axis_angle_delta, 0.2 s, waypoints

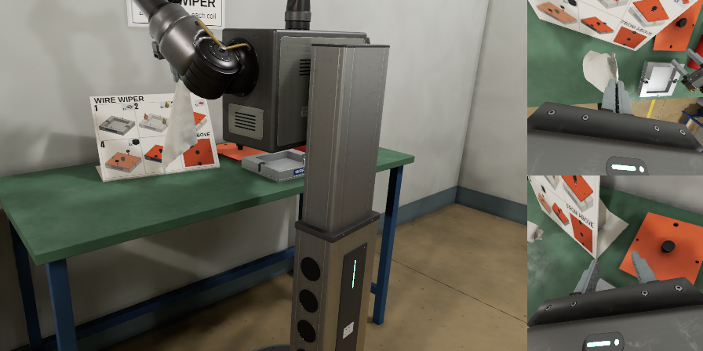R 507 -263 173, 60 40 -69, 56 -83 0, 56. L 500 47 346, 7 -23 -97, -25 -95 20, 2. Base. Camera -685 864 481, 66 -68 -31, -71 -70 2

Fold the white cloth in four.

right position: 0.0 3.8 0.3; rotation: 0.19 -0.20 0.96 17.7
left position: 0.0 -1.1 0.0; rotation: -0.10 0.00 -0.99 15.1; gripper: 0.1
base: 0.0 0.0 0.0
